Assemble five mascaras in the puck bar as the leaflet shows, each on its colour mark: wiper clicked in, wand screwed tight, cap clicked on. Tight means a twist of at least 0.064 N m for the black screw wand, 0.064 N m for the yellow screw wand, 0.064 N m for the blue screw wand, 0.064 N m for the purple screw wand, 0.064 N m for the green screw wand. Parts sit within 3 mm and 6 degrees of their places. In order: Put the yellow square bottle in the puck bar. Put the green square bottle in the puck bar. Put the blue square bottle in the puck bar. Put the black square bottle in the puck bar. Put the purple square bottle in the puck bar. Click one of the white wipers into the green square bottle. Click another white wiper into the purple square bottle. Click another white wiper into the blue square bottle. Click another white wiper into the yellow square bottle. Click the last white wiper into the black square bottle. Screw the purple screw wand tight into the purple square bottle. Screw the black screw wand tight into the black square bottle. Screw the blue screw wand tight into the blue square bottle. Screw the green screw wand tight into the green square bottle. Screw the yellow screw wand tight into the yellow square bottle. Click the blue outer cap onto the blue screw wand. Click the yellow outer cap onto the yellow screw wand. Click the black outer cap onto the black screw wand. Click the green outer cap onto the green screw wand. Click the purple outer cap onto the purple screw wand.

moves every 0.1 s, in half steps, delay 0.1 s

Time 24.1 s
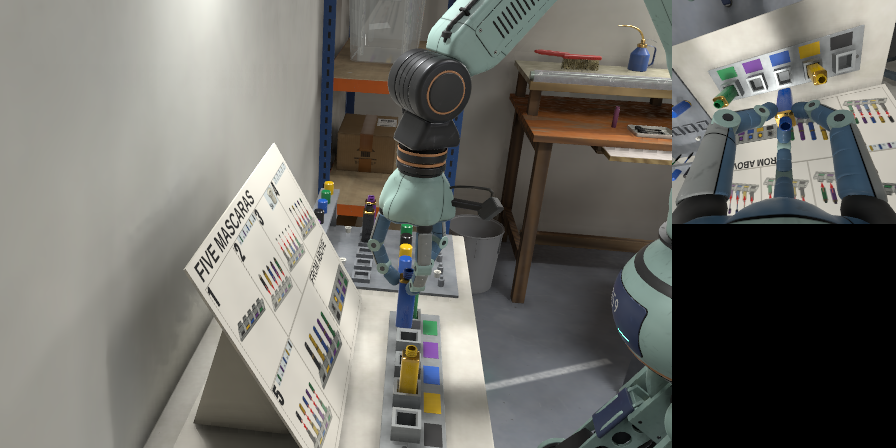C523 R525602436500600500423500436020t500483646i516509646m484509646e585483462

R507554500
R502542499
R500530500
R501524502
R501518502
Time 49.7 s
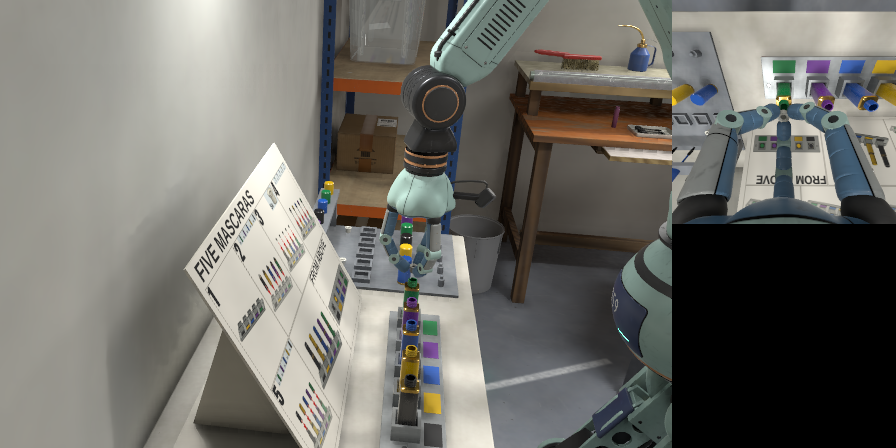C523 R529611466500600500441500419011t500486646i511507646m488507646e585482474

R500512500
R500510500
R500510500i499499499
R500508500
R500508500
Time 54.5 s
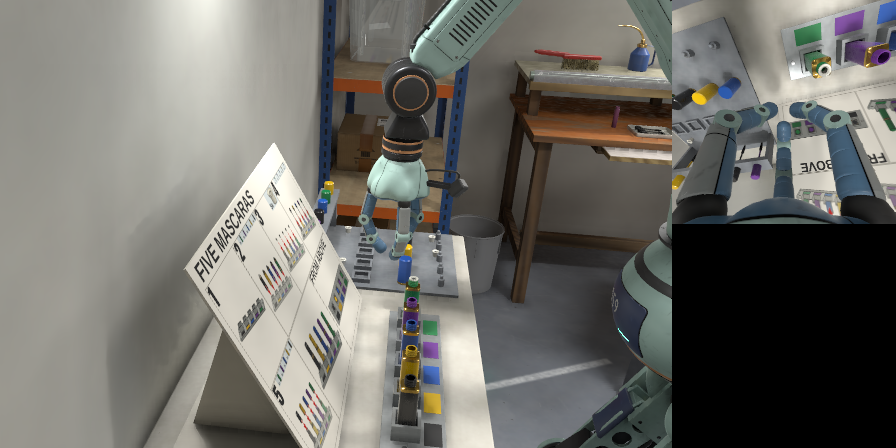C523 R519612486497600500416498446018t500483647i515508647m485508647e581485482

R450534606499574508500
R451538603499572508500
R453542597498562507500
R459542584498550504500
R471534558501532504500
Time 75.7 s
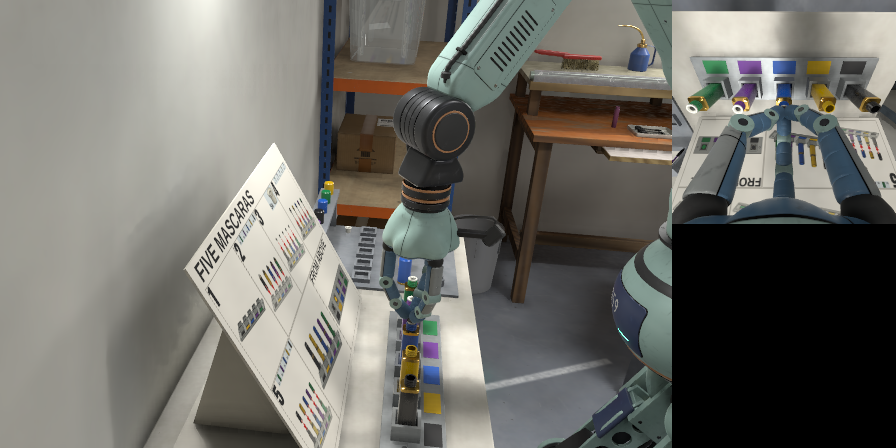C523 R526611436500600500441500419000t500493648i507504648m493504648e582486461

R500510500t500517491i480488486m519489486
R500510500t500519489i478487484m522487484
R500510500t500517490i479488485m520488485
R500510500t500513493i485490490m515491490
R500512500i484490490m516490490
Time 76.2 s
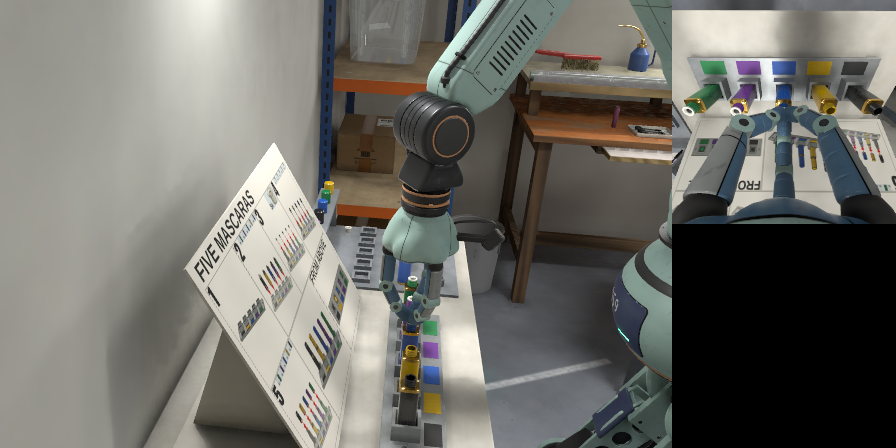C523 R526612436499600500441499419000t500495647i505504647m494504647e581487460

Rt500514493i483490489m517490489
Rt500515492i482489488m518489488
Rt500516491i481489487m519489487
R500508500
R501496502t500509494i487492491m513492491
R499484506t500497498i500499497m500499497
R495474529500502500500t500489499i509504499m492504499
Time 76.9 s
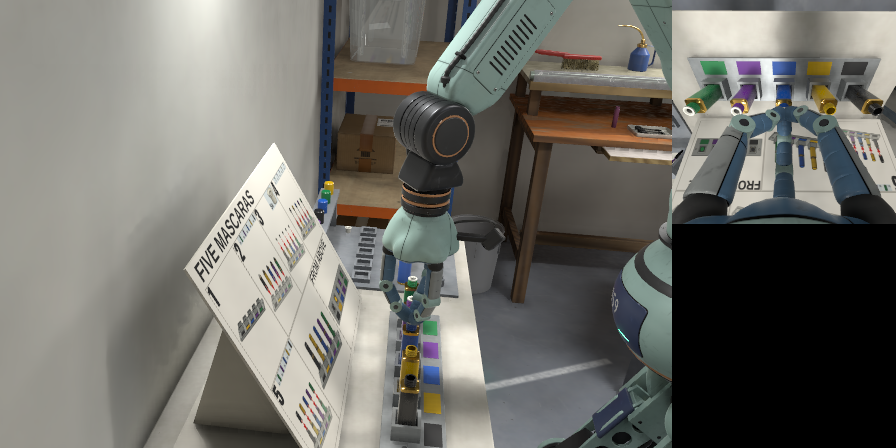C523 R526611436500600500441500419000t500494647i506504647m494504647e582486461

R491476560500506500500t500489500i509505500m491505500
R485488592498516501500
R482500615500524503500
R479506624501530504500
R481512626501532504500
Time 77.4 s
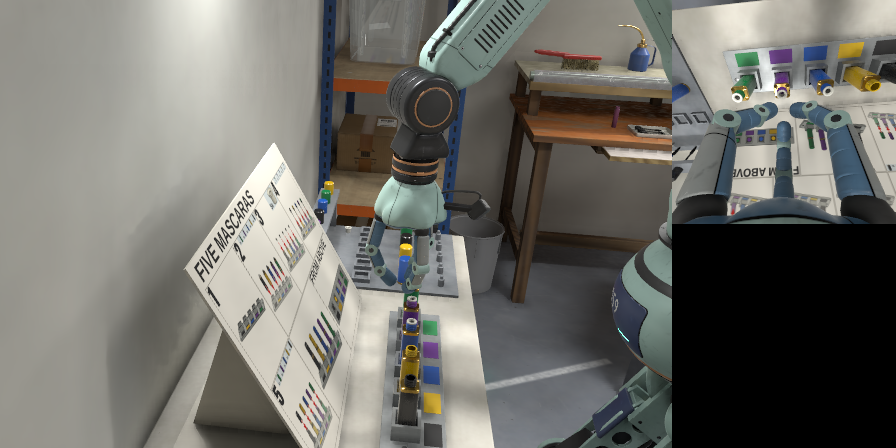C523 R522608458498600499431498428018t500483647i515508647m485508647e583483472

R481518626501536504500
R481520626501538504500
R479522624501538504500
R481522623501538504500
R481524623499540506500
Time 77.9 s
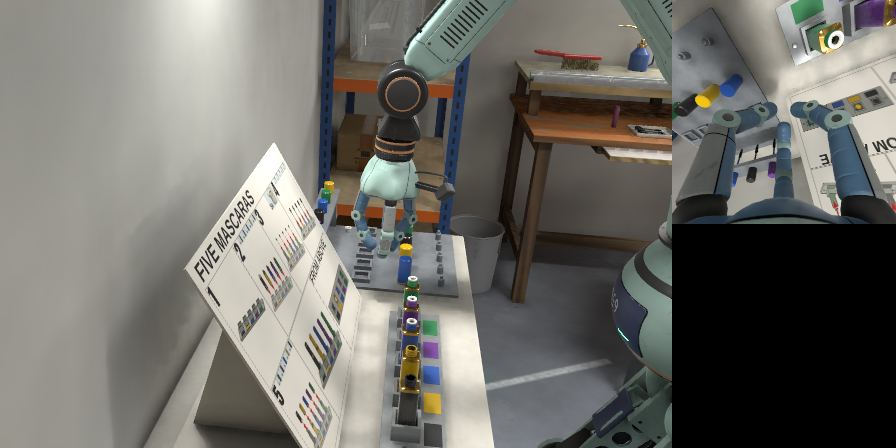C523 R517613492495600500411495455019t500482647i515509647m485509647e579487487

R481526623499540506500
R479528624499540506500
R480528621499538506500
R480530621499534506500
R481532620499532506500
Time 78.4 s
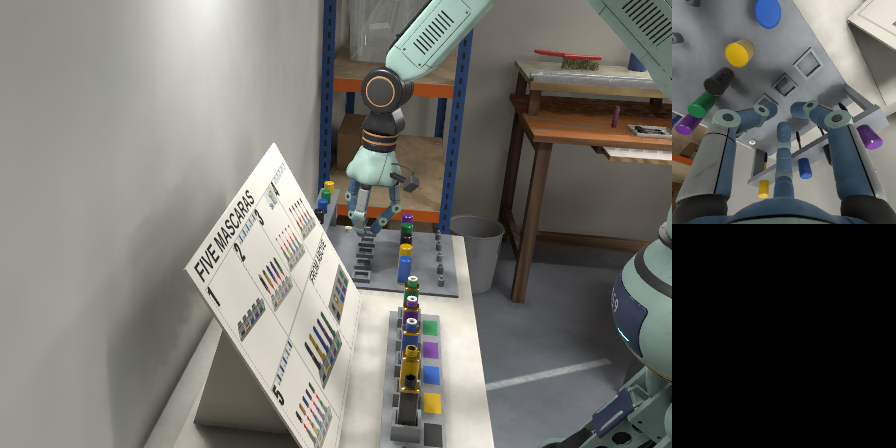C523 R512620525490600500401490490019t500482647i515509647m485509647e574497503

R483534616499528506500
R484532603498522504500
R486528574500514503500
R491522545
R497512520501502502500
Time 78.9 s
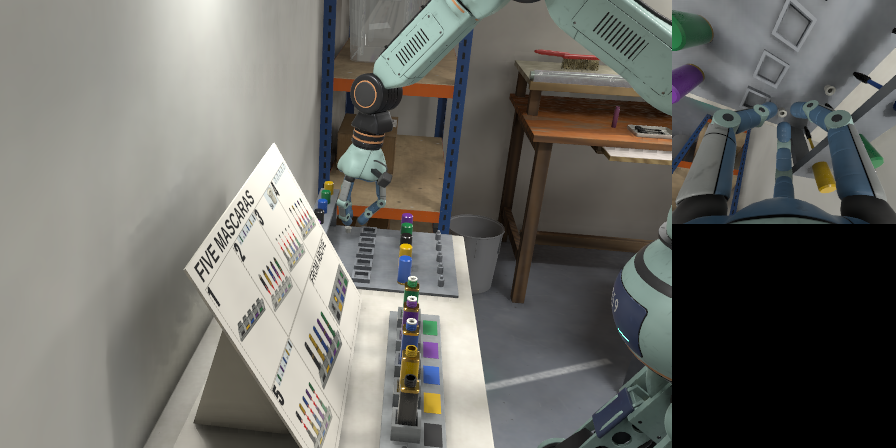C523 R508629552487599501401487511019t500482647i515509647m485509647e570508516

hold
hold
hold
hold
hold
R499506498
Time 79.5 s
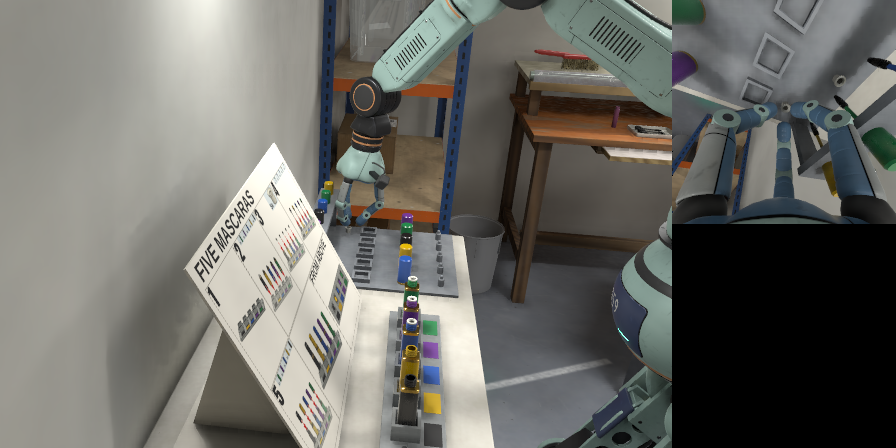C523 R508630553487599501401487511019t500482647i515509647m485509647e570509517

R496510498
R493514498
R494516499
R496516501
R497512500t500505500i496499500m504498500
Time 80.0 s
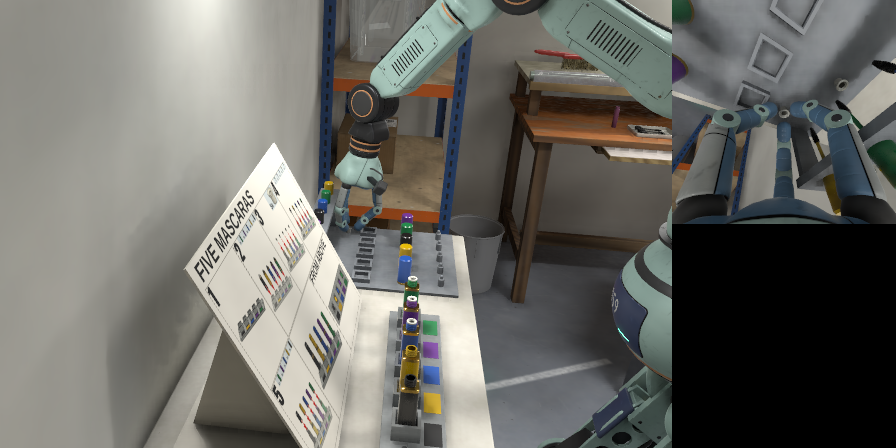C523 R507633553487599501401487511019t500482647i515508647m485509647e569512517

R499510498501500494500t500502499i496499499m503498499
R500506500500500490500t500502499
R501504502498500491500t500501500i497498499m503498499
Rt500501500
hold
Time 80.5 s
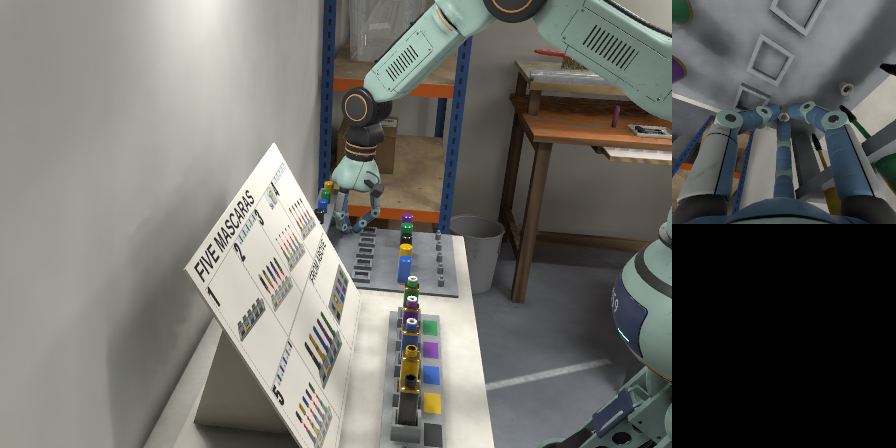C523 R507634553492600501401492511011t500486646i512506646m488507646e567514517

Ri498499499
hold
R500502500
R500500500
R503492500
R504480499
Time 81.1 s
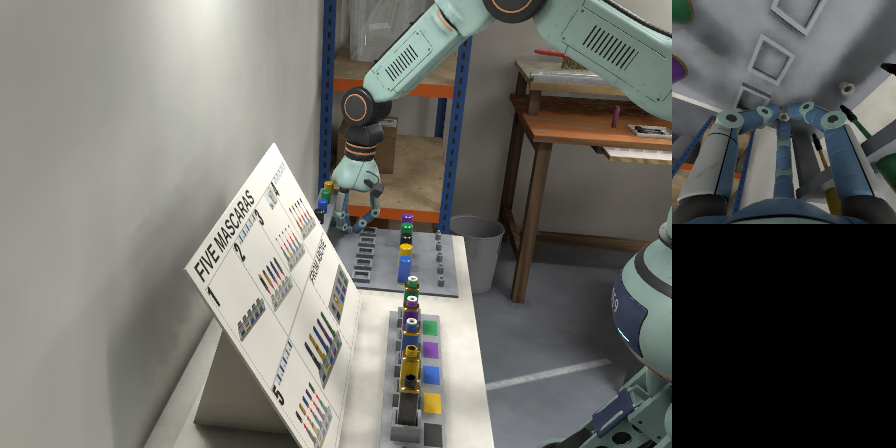C523 R507634553492600501401492511011t500486646i512506646m488506646e568514517

R510468497t500501500
R514460495
R513458480
R510458460500498500500
R510460424502490499500
